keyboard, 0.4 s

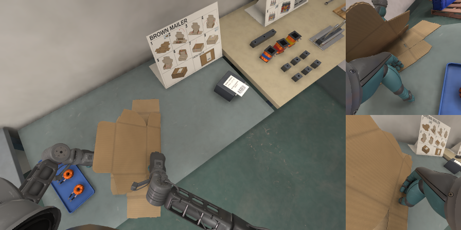R -94 808 78, -23 97 0, 11 3 99, 16, tips 11 28 124, 20 57 124, 4 61 125, -12 61 121. L -335 840 76, -4 100 -3, -100 -4 -3, 88, tips 15 6 125, 21 -99 125, 4 -96 125, -13 -100 122. Base. Head 26 69. Camera 1639, 0 93 36, 100 0 0

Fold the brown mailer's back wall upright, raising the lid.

R> x5 thumb 4 4 0 index 0 3 1 L> z7 middle 0 -3 0
